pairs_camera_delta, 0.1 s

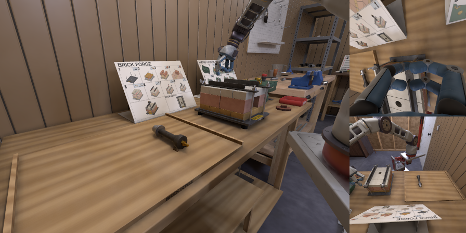R 246 -242 904, -40 88 26, 78 17 60, 0, tips 0 0 147, 18 11 109, -18 11 109, -18 -11 109. Base. Camera 1096, -1 -94 -34

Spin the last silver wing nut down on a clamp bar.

position x=-1 y=-1 z=-1 thumb thumb_x=+0 thumb_y=+0 thumb_z=+0 index index_x=+0 index_y=+0 index_z=+0 middle middle_x=+0 middle_y=+0 middle_z=+0 ring ring_x=+0 ring_y=+0 ring_z=+0
